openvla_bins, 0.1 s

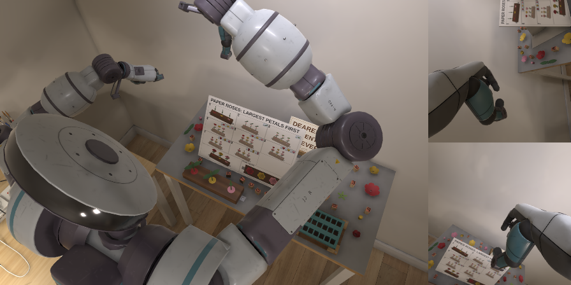R 63 -289 934, 8 57 82, 49 -74 46, 34, tips 23 21 138, 24 96 140, 9 54 93. L -286 -275 1345, -5 -1 100, -98 20 -4, 13, tips 24 -35 133, 26 -81 135, 9 -55 93. Base. Camera 1200, -8 -56 -82

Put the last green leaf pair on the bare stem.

128 128 128 128 128 128 73 128 128 128 128 128 128 128 128 128 131 138 129 115 130 141 27 128 128 128 128 128 128 128 128 128 128 128 128
